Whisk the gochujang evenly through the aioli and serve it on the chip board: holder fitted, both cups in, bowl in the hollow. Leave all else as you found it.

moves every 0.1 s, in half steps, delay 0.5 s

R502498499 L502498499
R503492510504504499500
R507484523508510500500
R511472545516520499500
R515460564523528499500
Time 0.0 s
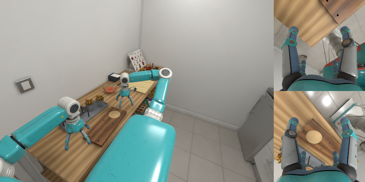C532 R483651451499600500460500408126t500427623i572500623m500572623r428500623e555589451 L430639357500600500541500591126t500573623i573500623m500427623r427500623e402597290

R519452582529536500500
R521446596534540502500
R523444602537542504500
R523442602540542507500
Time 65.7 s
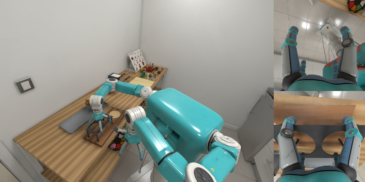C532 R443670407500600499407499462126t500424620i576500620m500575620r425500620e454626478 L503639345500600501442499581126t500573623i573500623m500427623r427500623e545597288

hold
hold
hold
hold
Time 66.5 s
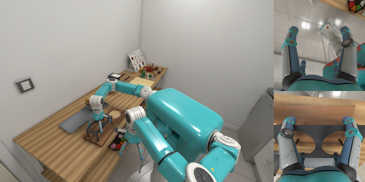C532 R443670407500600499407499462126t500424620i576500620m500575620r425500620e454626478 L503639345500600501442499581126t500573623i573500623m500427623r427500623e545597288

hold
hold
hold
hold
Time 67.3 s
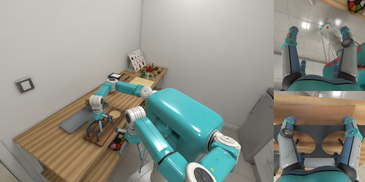C532 R443670407500600499407499462126t500424620i576500620m500575620r425500620e454626478 L503639345500600501442499581126t500573623i573500623m500427623r427500623e545597288

hold
hold
hold
hold
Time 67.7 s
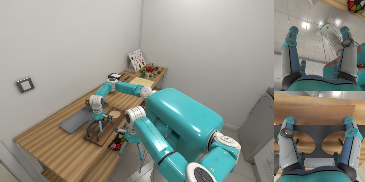C532 R443670407500600499407499462126t500424620i576500620m500575620r425500620e454626478 L503639345500600501442499581126t500573623i573500623m500427623r427500623e545597288

hold
hold
hold
hold
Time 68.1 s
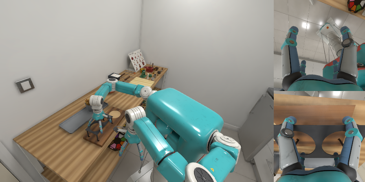C532 R443670407500600499407499462126t500424620i576500620m500575620r425500620e454626478 L503639345500600501442499581126t500573623i573500623m500427623r427500623e545597288

hold
hold
hold
hold
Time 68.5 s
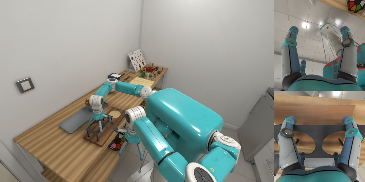C532 R443670407500600499407499462126t500424620i576500620m500575620r425500620e454626478 L503639345500600501442499581126t500573623i573500623m500427623r427500623e545597288

hold
hold
hold
hold
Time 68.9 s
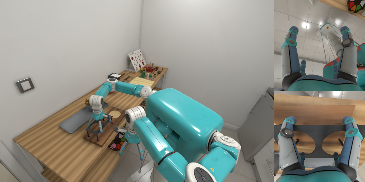C532 R443670407500600499407499462126t500424620i576500620m500575620r425500620e454626478 L503639345500600501442499581126t500573623i573500623m500427623r427500623e545597288

hold
hold
hold
hold
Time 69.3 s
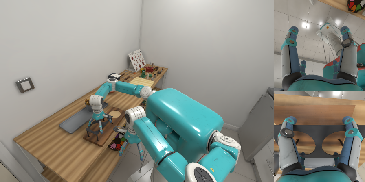C532 R443670407500600499407499462126t500424620i576500620m500575620r425500620e454626478 L503639345500600501442499581126t500573623i573500623m500427623r427500623e545597288

hold
hold
hold
hold
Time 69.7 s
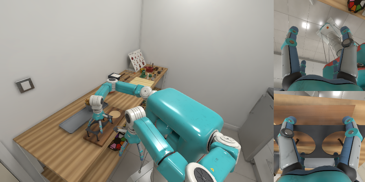C532 R443670407500600499407499462126t500424620i576500620m500575620r425500620e454626478 L503639345500600501442499581126t500573623i573500623m500427623r427500623e545597288

hold
hold
hold
hold
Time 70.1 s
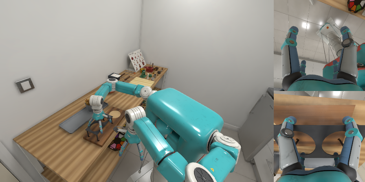C532 R443670407500600499407499462126t500424620i576500620m500575620r425500620e454626478 L503639345500600501442499581126t500573623i573500623m500427623r427500623e545597288

hold
hold
R503518503
R503506503
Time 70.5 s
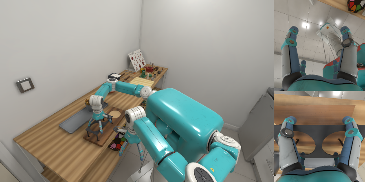C532 R443670407500600499407499462126t500424620i576500620m500575620r425500620e454626478 L503639345500600501442499581126t500573623i573500623m500427623r427500623e545597288

R503496503
R505488503
hold
R502492499
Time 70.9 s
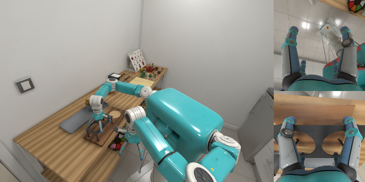C532 R443670407500600499407500462126t500424620i576500620m500575620r425500620e454626478 L503639345500600501442499581126t500573623i573500623m500427623r427500623e545597288

hold
hold
hold
hold
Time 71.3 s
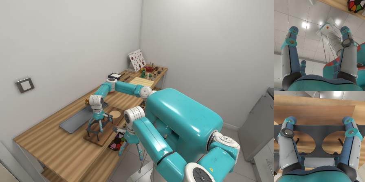C532 R444669407501600500408501462126t500424620i576500620m500575620r425500620e454626478 L502639345500600501442500581126t500573623i573500623m500427623r427500623e545597288

hold
hold
R502498499
hold
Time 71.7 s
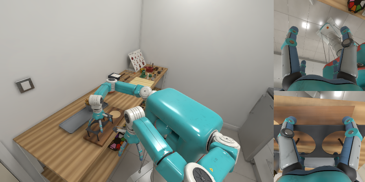C532 R444668407502600501408502462126t500424620i576500620m500575620r425500620e454626477 L502639345500600501442500581126t500573623i573500623m500427623r427500623e545597288

hold
hold
R506496505499500502500
R509496508497498503500
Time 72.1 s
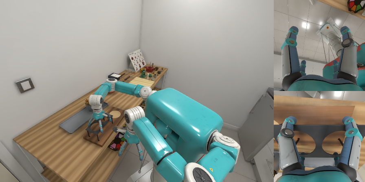C532 R444668407502600501408502462126t500424620i576500620m500575620r425500620e454626477 L502639345500600501442500581126t500573623i573500623m500427623r427500623e545597288

R506498506497498503500
R501502504
R500504500
R502506499
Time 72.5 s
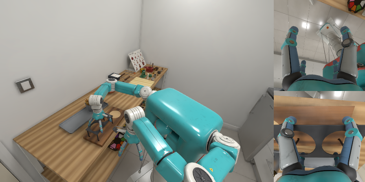C532 R444668407502600501408502462126t500424620i576500620m500575620r425500620e454626477 L502639345500600501442500581126t500573623i573500623m500427623r427500623e545597288

R502506501
R502506501
hold
hold
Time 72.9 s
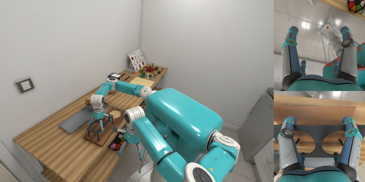C532 R444669408500600499408499461126t500424620i576500620m500575620r425500620e455625479 L502639345500600501442500581126t500573623i573500623m500427623r427500623e545597288

hold
R502502501
R502510501
R502514501
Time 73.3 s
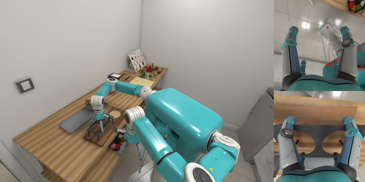C532 R444671408500600499408499461126t500424620i576500620m500575620r425500620e455626479 L502639345500600501442500581126t500573623i573500623m500427623r427500623e545597288

R501512502
hold
R501502502
hold
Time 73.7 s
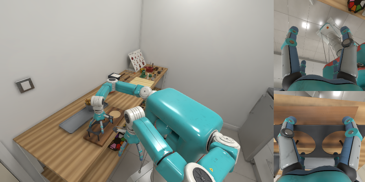C532 R444672408500600499408499461126t500424620i576500620m500575620r425500620e455627479 L502639345500600501442500581126t500573623i573500623m500427623r427500623e545597288

hold
Rt500507503i487500505m500488505r513500505
Rt500499500i500500501m500500501r500500501
Rt500499499i501500500m500501500r499500500
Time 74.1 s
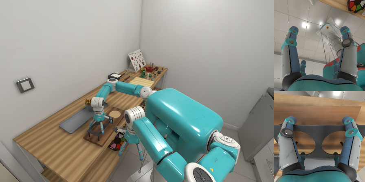C532 R444674408500600499408499461126t500424620i576500620m500575620r425500620e455628479 L502639345500600501442499581126t500573623i573500623m500427623r427500623e545597288

Rt500498498i502500500m500501500r499500500
Rt500497498i501500500m500501500r499500500
R502502501t500493496i507500496m500507496r493500496
Rt500485490i511500492m500513491r487500491
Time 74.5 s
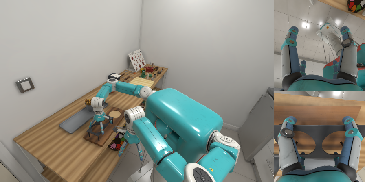C532 R444674408500600499408499461126t500424620i577500620m500576620r424500620e455628479 L502639345500600501442500581126t500573623i573500623m500427623r427500623e545597288

Rt500488491i511500491m500513490r488500490
R500498500t500496497i506500495m500508494r493500494
Rt500502502i500500499m500501499r500500499
Ri498500502m500498502r501500501
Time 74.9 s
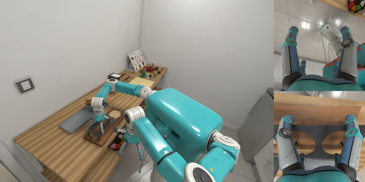C532 R444674408499600499408499461126t500420618i582500618m500580619r420500619e455628480 L502639345500600501442500581126t500573623i573500623m500427623r427500623e545597288

Rt500502502
Ri499500501
hold
Rm500499500
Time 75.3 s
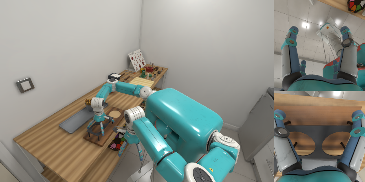C532 R444675408500600499408499461126t500408609i591500611m500591611r410500612e455628479 L502639345500600501442500581126t500573623i573500623m500427623r427500623e545597288

hold
hold
hold
R502484501
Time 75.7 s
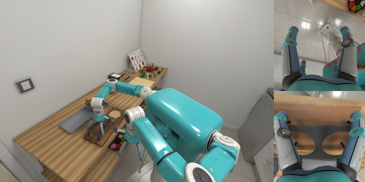C532 R444675408500600499408500461126t500411613i589500613m500589613r411500613e455628479 L502639345500600501442500581126t500573623i573500623m500427623r427500623e545597288

R502462501
R496440507500502500500
R489424520500506500500
R475430543500510500500
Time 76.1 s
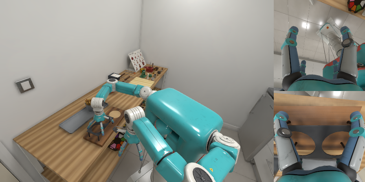C532 R444675408500600499408499461126t500411613i589500613m500588613r411500613e455628479 L502639345500600501442500581126t500573623i573500623m500427623r427500623e545597288

R455454572500518500500
R442476593500522500500
R437484601500524500500
R435484601500526500500
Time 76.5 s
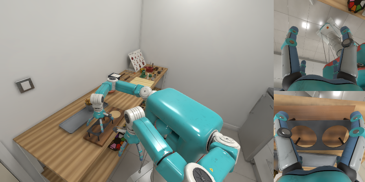C532 R444666409500600499407499462126t500411613i589500613m500588613r411500613e455625479 L502639345500600501442500581126t500573623i573500623m500427623r427500623e545597288

R433486604502526499500
R433486604502526499500
R433486604500526500500
R438486598501524502500
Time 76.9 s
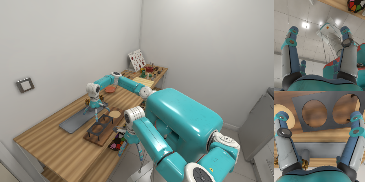C532 R433657425500600499403499475126t500411613i589500613m500588613r411500613e461616489 L502639345500600501442500581126t500573623i573500623m500427623r427500623e545597288

R442486593502522501500
R454488575502518499500
R470492551502514499500
R482494529501508502500
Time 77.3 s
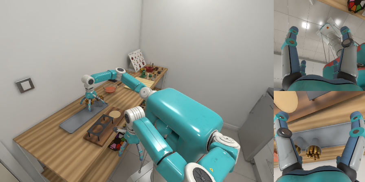C532 R418654447500600499400500495126t500411613i589500613m500588613r411500613e468610497 L502639345500600501442499581126t500573623i573500623m500427623r427500623e545597288

R493496512
hold
hold
hold
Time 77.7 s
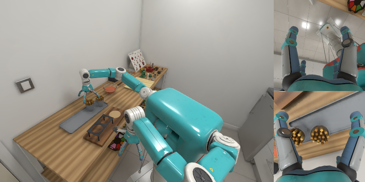C532 R406652465501600499401501511126t500411613i589500613m500588613r411500613e469609498 L502639345500600501442500581126t500573623i573500623m500427623r427500623e545597288

hold
R502512499t500508506i492500506m500492506r508500506
R499530498t500512508i488500508m500488508r512500508
R499548496501500498500t500512508i487500508m500488508r513500508
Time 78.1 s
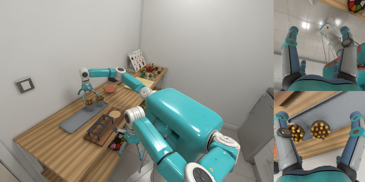C532 R404652468500600500401500513126t500411613i589500613m500588613r411500613e469610498 L502639345500600501442500581126t500573623i573500623m500427623r427500623e545597288

R499554498t500512506i486500507m500488507r513500507
R500552500500500500500t500509503i487500504m500489504r512500504
R502546499t500508502i489500502m500488502r511500502
R502538499i487500501m500489501r512500501
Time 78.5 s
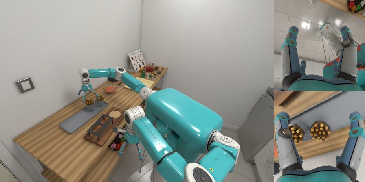C532 R404654468500600500401500513126t500415615i586500615m500586615r414500615e469610498 L502639345500600501442500581126t500573623i573500623m500427623r427500623e545597288

R501526502t500503500i488500500m500488500r512500500
R501512502t500504500i489500500m500488500r512500500
Rt500509500i496500500m500495500r505500500
R502498501t500510500i496500500m500495500r505500500
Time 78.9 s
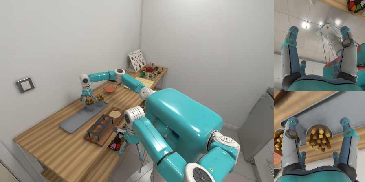C532 R404664467501600500401501513126t500428623i572500623m500574622r427500622e469613498 L502639345500600501442500581126t500573623i573500623m500427623r427500623e545597288

Rt500510500
Rt500499500i494500500m500494500r506500500
Rt500504501i485500500m500485500r515500500
Rt500501500i497500500m500497500r504500500
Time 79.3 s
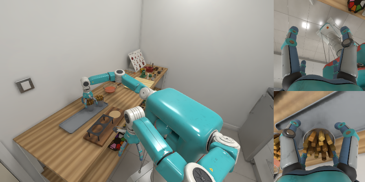C532 R404671467501600500401501513112t500433623i558500623m500559623r442500623e469615499 L502639345500600501442500581126t500573623i573500623m500427623r427500623e545597288

Rt500511500i492500500m500492500r509500500
Rt500511499i490500500m500489500r510500500
Rt500511500
Rt500509500i500500499m500495500r500500499
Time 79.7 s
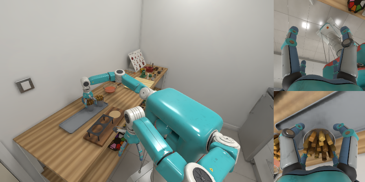C532 R404671467501600500401501513097t500442624i553500623m500553623r448500623e469615499 L502639345500600501442500581126t500573623i573500623m500427623r427500623e545597288

Rm500502500r499500500
Rt500504499i490500498m500490498r510500498
Rt500509498i481500496m500481495r519500496
Rt500512497i475500495m500473493r525500494
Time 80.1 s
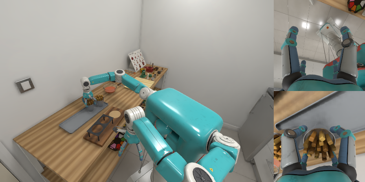C532 R404671467501600500401501513076t500453623i543500624m500543624r457500623e469615499 L502639345500600501442500581126t500573623i573500623m500427623r427500623e545597288

Rt500513498m500476494
Ri477501495r523501495
Ri477501495r523501495
R500480500t500512498i477501495r523501495
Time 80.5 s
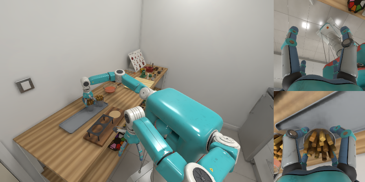C532 R404671467501600500401501513072t500456623i543500623m500542623r458500623e469615499 L502639345500600501442500581126t500573623i573500623m500427623r427500623e545597288

R502456499i477501495r523501495
R505434494500502500500
R508422485500506500500i477501495r523501495
R520432463500516500500i477501495r523501495
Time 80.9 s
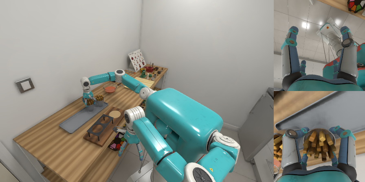C532 R404671467501600500401501513070t500457623i542500623m500541623r459500623e469615499 L502639345500600501442500581126t500573623i573500623m500427623r427500623e545597288

R534458433501530502500i477502495r523502495
R546476411501538502500i477502495r523502495
R549482401500542500500i477502495r523502495
R551484401500544500500i477502495r523502495
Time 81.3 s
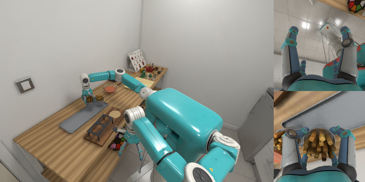C532 R404661466501600500401501514070t500457623i542500623m500541623r459500623e469613498 L502639345500600501442500581126t500573623i573500623m500427623r427500623e545597288

R553484400500544500500i477502495r523502495
R553482400500544500500i477502495r523502495e469512461
R551482399500544500500i477502495r523502495e467510454
R551482399501544502500i477502495r523502495e464504442
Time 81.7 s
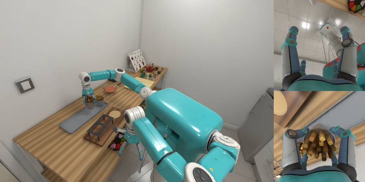C532 R411653453500600500405500533070t500457623i542500623m500541623r459500623e468611497 L502639345500600501442500581126t500573623i573500623m500427623r427500623e545597288

R553482400501544502500i477503495r523503495e467494441
R552482403498544501500i477503495r523503495e470486436
R549484408498542501500i477503495r523503495e473484433
R538486426500534500500i477503495r523503495e481482445
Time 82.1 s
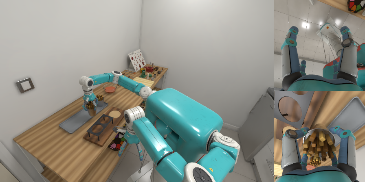C532 R424650429500600500424500564070t500457623i542500623m500541623r459500623e462614490 L502639345500600500442500581126t500573623i573500623m500427623r427500623e545597288

R529490450500522500500i477503495r523503495e488486462
R517492474498512501500i477503495r523503495e495490476
R508494491498506501500i477503495r523503494
Ri477503495r523503494
